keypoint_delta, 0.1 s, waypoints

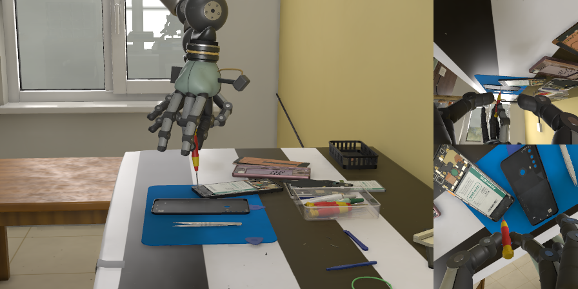R -39 253 1131, -9 99 -8, -42 -11 -90, 5, tips 0 -12 144, 23 78 145, 0 11 146, -23 78 145. L -33 263 1324, 4 71 -71, 100 0 5, 29, tips 0 24 129, 23 -102 129, 0 -23 131, -23 -103 129. Base. Camera 1051, 0 22 97, 100 0 0

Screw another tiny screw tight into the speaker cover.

R504502488504500507487501545t500519491i500500500m500471484r500500500 L500499499505502502496502502t500500500i500501501m500500500r500500500
